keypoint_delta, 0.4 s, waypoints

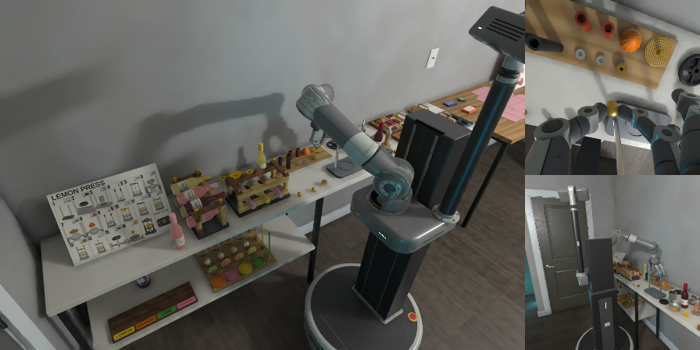R 284 955 1481, 2 100 3, 71 -4 70, 13, tips 0 -19 175, 30 95 176, 0 17 177, -30 98 175. Base. Camera 1906, -1 62 79, 100 1 0

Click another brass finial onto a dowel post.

R420457452510499506492500487t500524489i500500500m500463480r500498500
